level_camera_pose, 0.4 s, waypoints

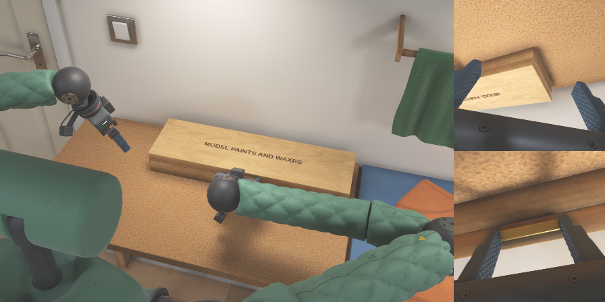R 44 1020 1018, 24 55 80, -96 0 29, 70. L -299 878 1041, 30 93 23, -62 0 78, 110. Base. Camera 1882, 0 67 74, 100 0 0
R511755505524555580404500529070 L425719510530593523438500578110 B500500500

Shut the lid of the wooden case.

R511755505524556580404500529088
